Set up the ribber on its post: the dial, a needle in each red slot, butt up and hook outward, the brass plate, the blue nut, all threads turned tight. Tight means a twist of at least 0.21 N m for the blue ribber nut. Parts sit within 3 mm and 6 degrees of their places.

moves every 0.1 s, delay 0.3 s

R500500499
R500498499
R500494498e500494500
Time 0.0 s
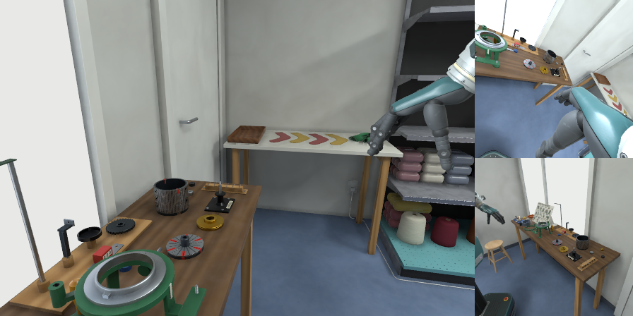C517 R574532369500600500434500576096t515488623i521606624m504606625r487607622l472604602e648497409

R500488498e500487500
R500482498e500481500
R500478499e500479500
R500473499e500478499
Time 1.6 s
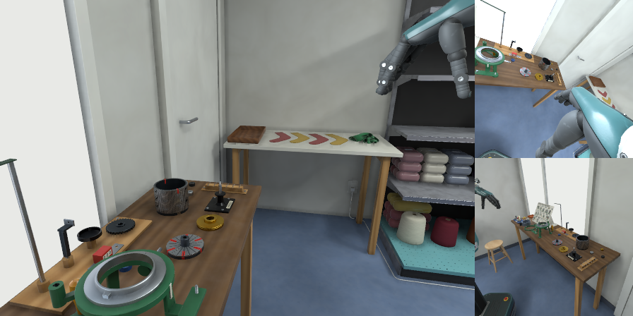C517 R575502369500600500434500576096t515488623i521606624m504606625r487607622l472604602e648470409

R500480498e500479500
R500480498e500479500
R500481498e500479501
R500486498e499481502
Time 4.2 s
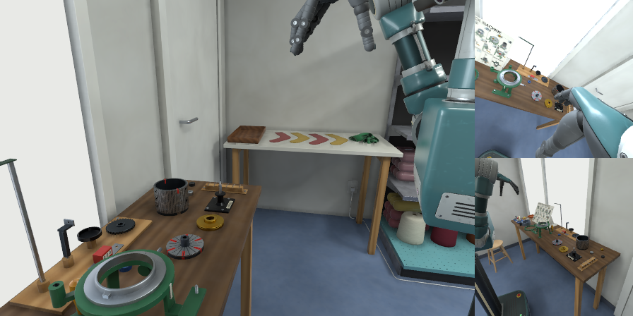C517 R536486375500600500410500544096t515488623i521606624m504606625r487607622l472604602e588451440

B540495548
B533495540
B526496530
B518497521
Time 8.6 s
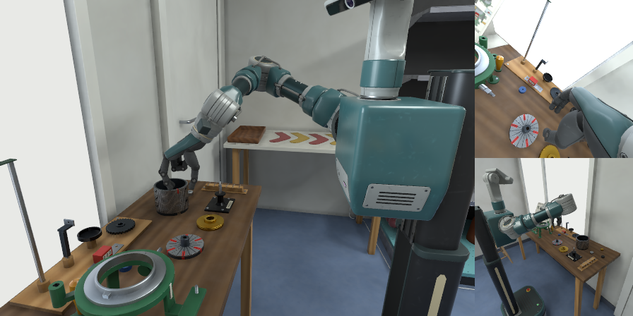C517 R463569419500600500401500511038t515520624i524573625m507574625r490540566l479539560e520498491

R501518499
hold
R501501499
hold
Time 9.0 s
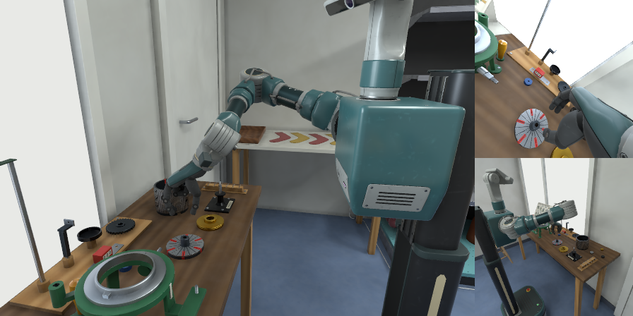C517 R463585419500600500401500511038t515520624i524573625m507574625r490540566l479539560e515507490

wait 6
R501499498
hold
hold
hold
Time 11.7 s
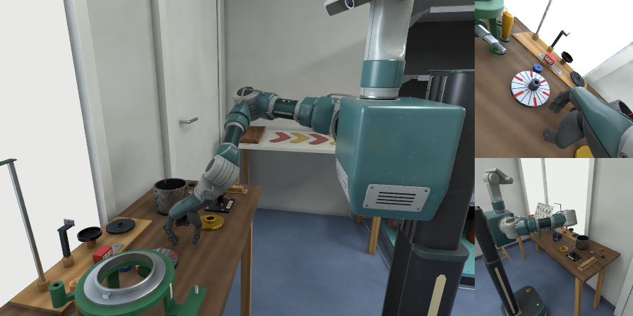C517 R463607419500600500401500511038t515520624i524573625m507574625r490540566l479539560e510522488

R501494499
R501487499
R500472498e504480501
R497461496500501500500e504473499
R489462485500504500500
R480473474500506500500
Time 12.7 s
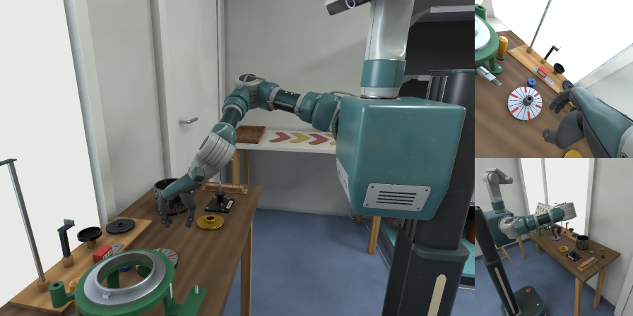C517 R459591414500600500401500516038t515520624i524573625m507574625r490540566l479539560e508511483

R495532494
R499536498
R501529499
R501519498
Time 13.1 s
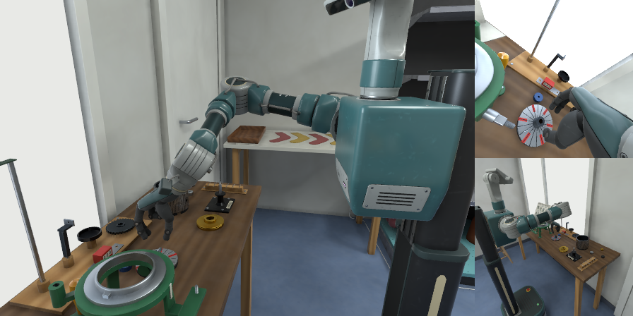C517 R449594402500600500403500526038t515520624i524573625m507574625r490540566l479539560e500515469

R501509498
hold
hold
hold
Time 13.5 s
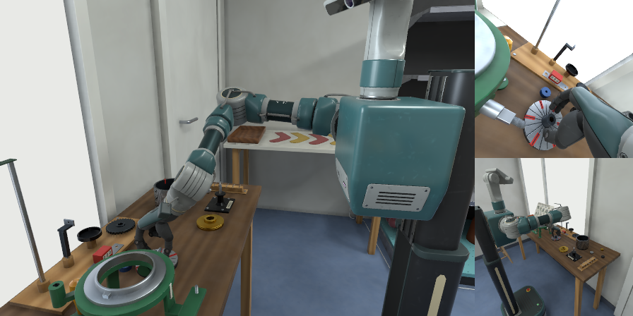C517 R448606402500600500403500526038t515520624i524573625m507574625r490540566l479539560e498522467

hold
Rt500505500i500495500m500496500
hold
Rt500505500i500495500m500496500
Rt500504500i500495500m500496500
Rt500503500i500495500m500496500
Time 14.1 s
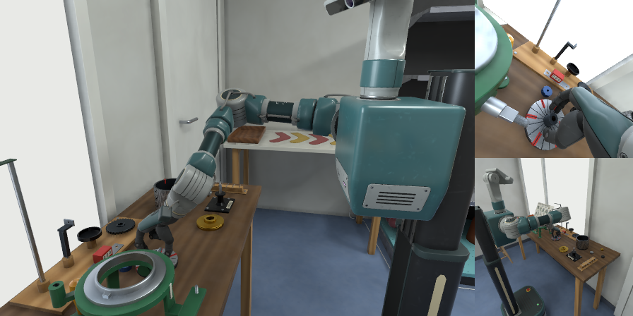C517 R448607402500600500403500526037t515521624i524572625m507573625r490540566l479539560e498523467

Rt500503500i500495500m500496500
Rt500504500i500495500m500496500
Ri500495500m500496500
Rt499504500i500494500m500495500
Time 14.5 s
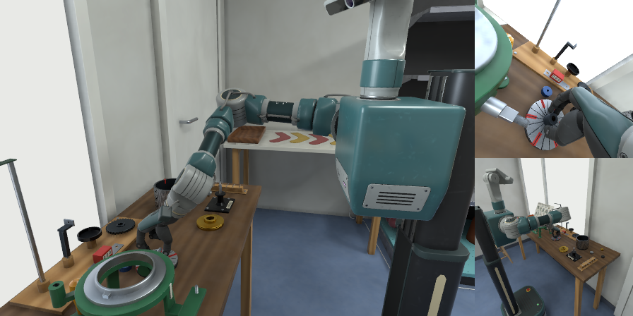C517 R448607402500600500403500526025t515527624i524565626m507567625r490540566l479539560e498523467

Rt499499500i500499500m500495500
Rm500495500
Rt501508498i499494498m500497499r500500499l500500499
Rt501516496i498490497m499495497r500500497l500500497
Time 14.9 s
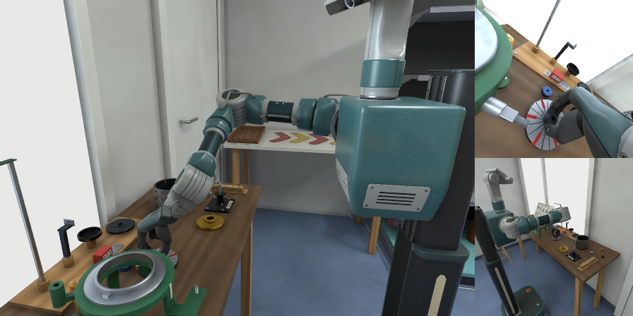C517 R448607402500600500403500526017t515529624i524561626m507563625r490540566l479539560e498523467

Rt501517495m499494496l501500497
Rt501516495i498491497m499493496r500500497
R501500500i499490497m500492497r500500497l501501498
Rl500500498
Rr500500497l500500498
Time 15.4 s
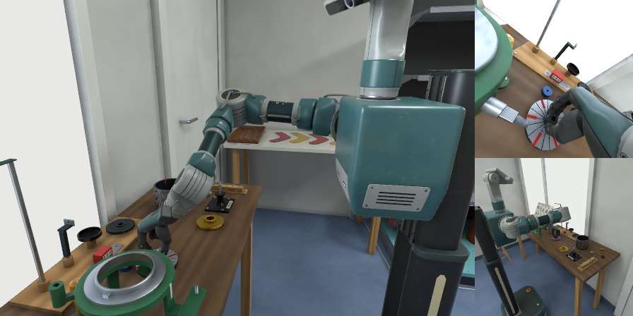C517 R448607402500600500403500526014t515531624i524559626m506561625r490540564l479539557e498523467

Rt501517494i497490496m499491496r500500497l500500498
R501499500t502521493i497489496m499490496l500501498
R501498500t502522492i497488495m499489495r500501498l500501498
R501497499t501515496i498492497m500493497r499501498l500501498
R501495499t501516495i498491497m500492497
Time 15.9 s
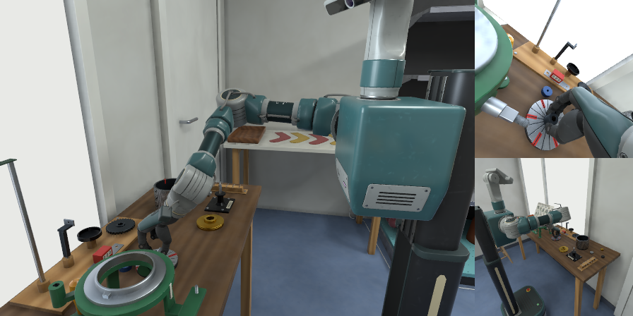C517 R448607402500600500403500526013t515531624i524558626m506561625r491540559l479540554e498523467

R500491499t502519494m500491496r500501499l500501499
R500486499t502521493i498489496m500490496
R501476499t502522492m500489495r500502499
R503463502i497488495
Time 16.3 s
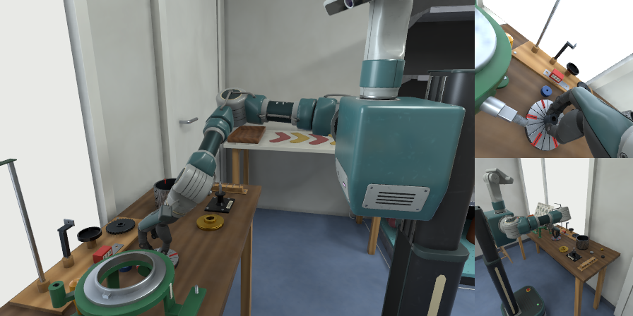C517 R448606402500600500404500526013t515531624i524558626m506561625r490541557l478541552e498522467

R506454513501501501500
R512452529501503500500e520469529
R517455543500504500500e529471539
R519458552500504500500e537475546
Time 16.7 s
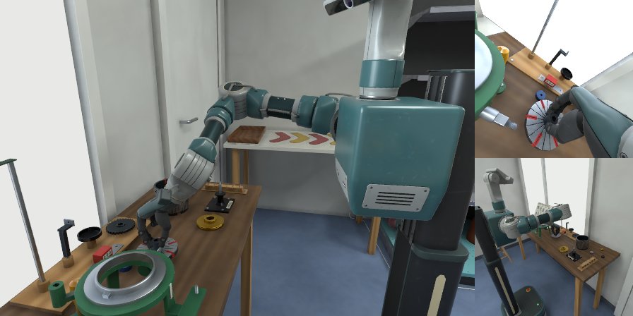C517 R449596403500600500404500526012t514532624i524557625m507561626r490543556l478542551e499517469

R521468555500504500500e541484547
R521481555500504500500e542494544
R521492555501504499500e543501541
R520496555501504499500e546506539
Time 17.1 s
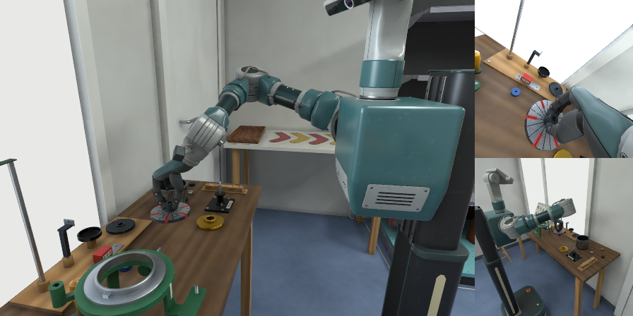C517 R456578422499600500405499532012t514532624i524557625m507561626r490543556l478542551e511506484

R521497555501504500500t504522492e549510537
R521498555500504500500e552512533
R521498555500504500500e555515530
R521497554501504500500e556519526
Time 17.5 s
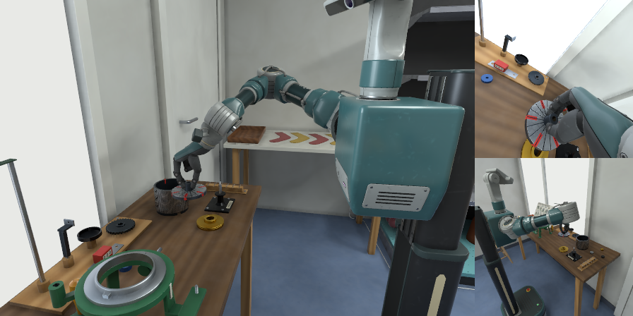C517 R465576445500600500407500537012t514532624i524557625m507561626r490543556l478542551e529505502

R521497555501505500500e557520521
R521497555501505500500e557522516
R520497553500504500500e555524511
R520497550500504500500e551525507
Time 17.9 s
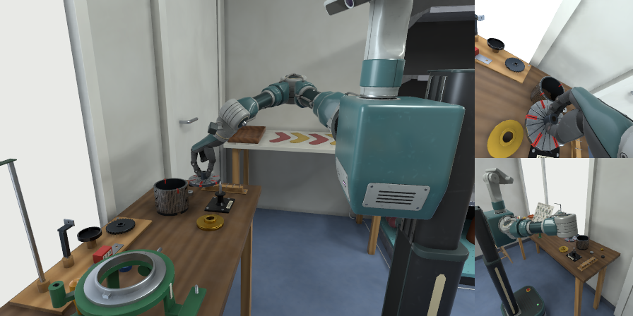C517 R474576469500600500410500543012t515532624i524557625m507561626r490543556l478542551e552511515

R516497540
R510498526501502500500
R504497512
R502497503
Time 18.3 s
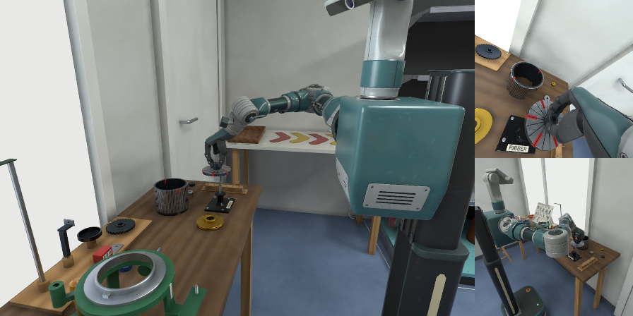C517 R482576491500600499412500548012t515532624i524557625m507561626r490543556l478542551e575521519

hold
hold
hold
hold
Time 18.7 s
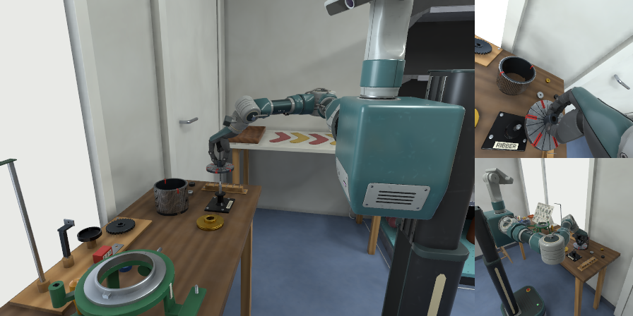C517 R484576496500600500413500549012t515532624i524557625m507561626r490543556l478542551e581525520

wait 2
R501498493
R501498487
R501499478500501500500
R502499472
R502501472
R502503478
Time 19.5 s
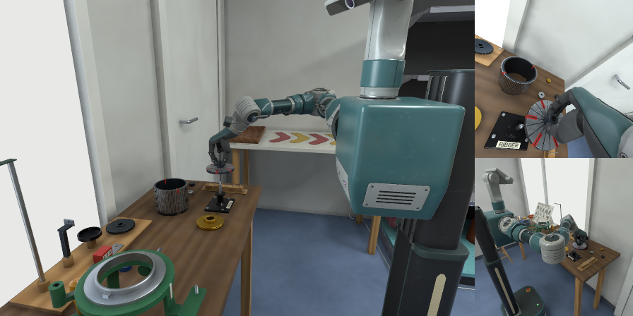C517 R484576494500600500413500549012t515532624i524557625m507561626r490543556l478542551e580524520

R502508487
R501513494
R501516498
R501515499
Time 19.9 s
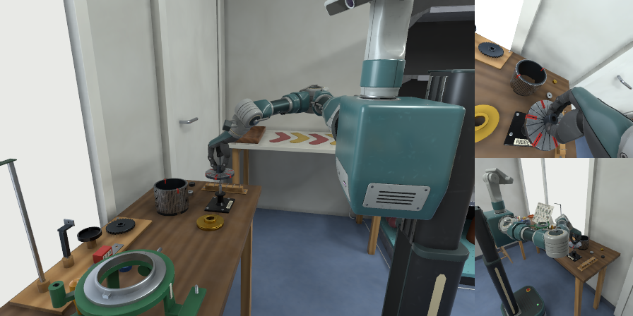C517 R484577484500600500413500550012t515532624i524557625m507561626r490543556l478542551e574521519

R501513499
R501510498
hold
R501501499
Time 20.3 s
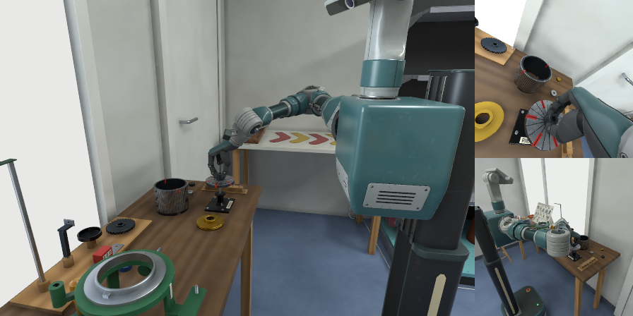C517 R484584483500600500413500550012t515532624i524557625m507561625r490543556l478542551e572522519

hold
hold
hold
R501501498
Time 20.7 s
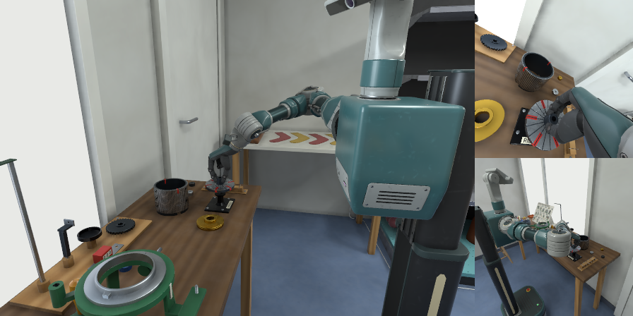C517 R484588483500600500413500550012t515532624i524557625m507561625r490543556l478542551e572523519

R501505498
R501508498
R501510498
R501510498t505522492
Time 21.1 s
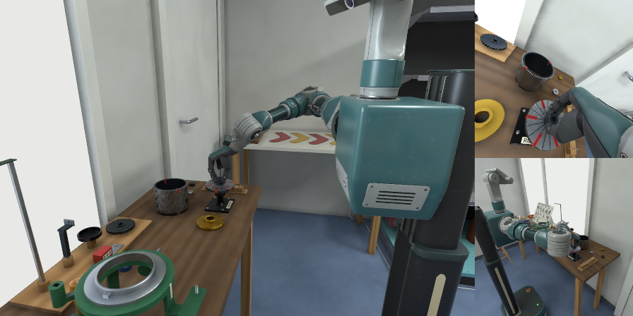C517 R484588483500600500413500550012t515532624i524557625m507561625r490543556l478542551e572523519

R501508498
R501503498
hold
hold
